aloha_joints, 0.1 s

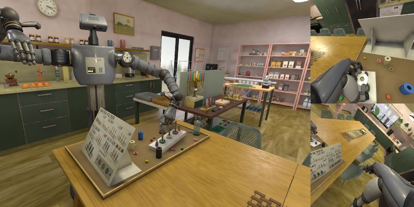R joints 103 76 -68 117 100 -83 14, 446 -296 1325, 0 -1 -100, 87 50 0, 96, tips 15 -12 123, 21 106 124, 4 106 125, -13 107 122, -28 104 102. L joints 16 71 -37 87 110 -51 -33, 437 381 933, -27 -30 -92, -85 52 8, 18, tips 16 -23 107, 17 -69 108, 6 -44 67, -10 -42 60, -21 -40 54. Torso joints 838. Base. Camera 1365 -48 1361, -89 36 -27, 37 93 3
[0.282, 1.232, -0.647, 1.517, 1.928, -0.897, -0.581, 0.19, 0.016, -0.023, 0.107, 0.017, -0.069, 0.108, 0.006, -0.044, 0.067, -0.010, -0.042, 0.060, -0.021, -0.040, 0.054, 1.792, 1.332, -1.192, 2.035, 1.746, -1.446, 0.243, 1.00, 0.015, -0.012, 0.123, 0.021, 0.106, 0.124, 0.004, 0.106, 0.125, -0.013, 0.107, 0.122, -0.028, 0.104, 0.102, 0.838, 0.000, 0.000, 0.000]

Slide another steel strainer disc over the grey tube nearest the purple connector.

[0.284, 1.210, -0.647, 1.478, 1.922, -0.898, -0.607, 0.04, 0.017, -0.027, 0.106, 0.017, -0.066, 0.107, 0.006, -0.044, 0.066, -0.010, -0.041, 0.059, -0.021, -0.041, 0.054, 1.792, 1.333, -1.191, 2.035, 1.747, -1.446, 0.242, 1.00, 0.015, -0.012, 0.123, 0.021, 0.106, 0.124, 0.004, 0.106, 0.125, -0.013, 0.107, 0.122, -0.028, 0.104, 0.102, 0.838, 0.000, 0.000, 0.000]
